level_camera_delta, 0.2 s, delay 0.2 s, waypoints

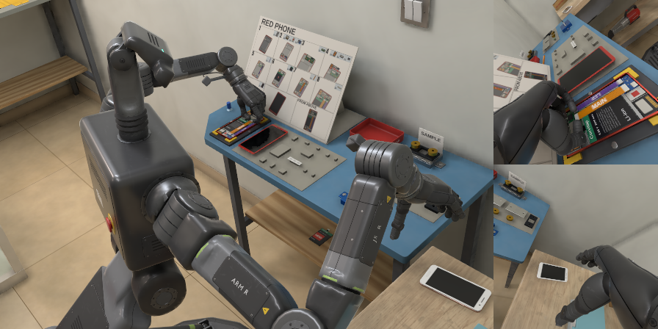R 239 746 756, 0 100 0, 89 0 46, 96, tips 15 -12 123, 21 106 124, 4 106 125, -13 107 122, -28 104 102. L -97 987 1526, 5 100 -6, -68 8 73, 8, tips 17 -30 106, 19 -61 108, 6 -44 66, -10 -41 59, -21 -41 54. Base. Camera 993, -7 60 79, 99 12 0

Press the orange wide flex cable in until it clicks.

R501501500 L494481475501499501529t496520509i496477508m500500507r500500504l500500503 B500500499
